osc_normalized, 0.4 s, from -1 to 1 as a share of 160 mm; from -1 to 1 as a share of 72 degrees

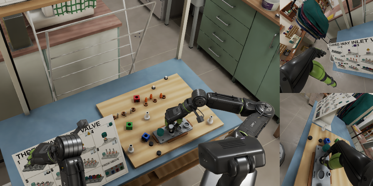R 312 -369 76, 3 2 -100, 83 56 3, 1, tips 16 35 125, 16 58 125, 7 45 64, -10 42 58, -22 41 52. L 567 163 371, 0 0 -100, -100 0 0, 96, tips 15 12 123, 21 -106 124, 4 -106 125, -13 -107 122, -28 -104 102. Base. Camera 112 527 1287, 26 -63 -73, -91 -42 3

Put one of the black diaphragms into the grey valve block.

[-0.005, -0.015, -0.018, 0.006, 0.005, 0.000, 0.99, 0.000, 0.000, 0.000, 0.000, 0.000, 0.000, 0.000, 0.000, 0.000, 0.000, 0.000, 0.000, 0.000, 0.000, 0.000, 0.000, 0.002, 0.000, 0.000, 0.000, 0.000, -1.00, 0.000, 0.000, 0.000, 0.000, 0.000, 0.000, 0.000, 0.000, 0.000, 0.000, 0.000, 0.000, 0.000, 0.000, 0.000, 0.000, 0.000, 0.000]
